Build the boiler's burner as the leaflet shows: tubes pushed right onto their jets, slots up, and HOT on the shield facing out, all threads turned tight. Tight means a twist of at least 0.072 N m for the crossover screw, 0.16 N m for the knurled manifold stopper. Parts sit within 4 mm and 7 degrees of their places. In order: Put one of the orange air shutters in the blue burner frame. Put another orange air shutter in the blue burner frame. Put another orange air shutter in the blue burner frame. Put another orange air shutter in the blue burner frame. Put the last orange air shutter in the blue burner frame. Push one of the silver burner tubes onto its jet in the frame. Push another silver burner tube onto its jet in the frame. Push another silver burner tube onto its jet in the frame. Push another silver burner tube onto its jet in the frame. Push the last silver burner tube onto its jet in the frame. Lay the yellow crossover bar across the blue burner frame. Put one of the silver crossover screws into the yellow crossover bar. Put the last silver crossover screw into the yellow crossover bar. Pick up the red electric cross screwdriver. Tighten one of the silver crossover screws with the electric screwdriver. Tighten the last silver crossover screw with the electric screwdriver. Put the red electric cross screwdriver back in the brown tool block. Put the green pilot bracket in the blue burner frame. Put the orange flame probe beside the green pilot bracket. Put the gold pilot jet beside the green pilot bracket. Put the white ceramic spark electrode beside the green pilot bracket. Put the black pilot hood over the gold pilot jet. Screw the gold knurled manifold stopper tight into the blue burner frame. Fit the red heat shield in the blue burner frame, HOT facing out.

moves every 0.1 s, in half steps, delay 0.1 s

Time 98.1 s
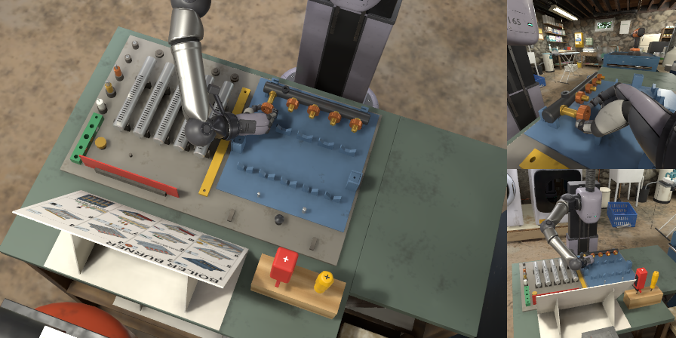C567 R520821421536561570593482467016t513518605i512555606m505537554r491535548e476771463

R507506512
R509504519
R513500527
R513500533
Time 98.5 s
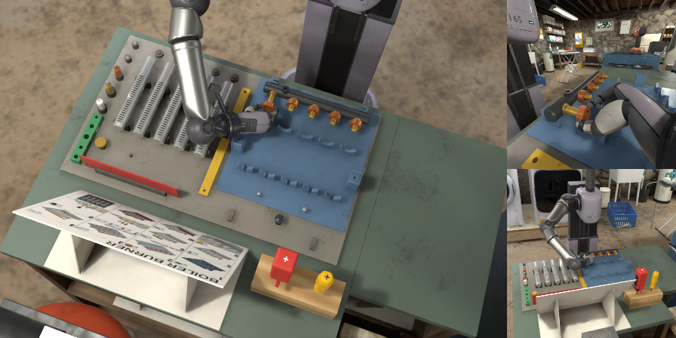C567 R521822423536561571593482467016t513518605i512555606m505537554r491535548e475771465

R515498536
R511498532
R511498526
hold
